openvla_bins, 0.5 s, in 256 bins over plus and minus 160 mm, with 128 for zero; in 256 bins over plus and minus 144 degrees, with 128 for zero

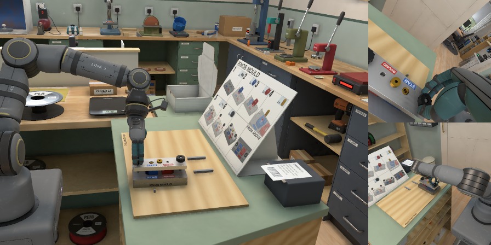R -125 99 927, -6 92 39, 2 39 -92, 19, tips 10 23 104, 21 53 105, 6 56 105. Base. Camera 1398, 5 -92 -39

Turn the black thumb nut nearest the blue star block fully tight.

128 128 128 128 119 124 78 122 113 132 130 136 130 129 138 131 128 128 128
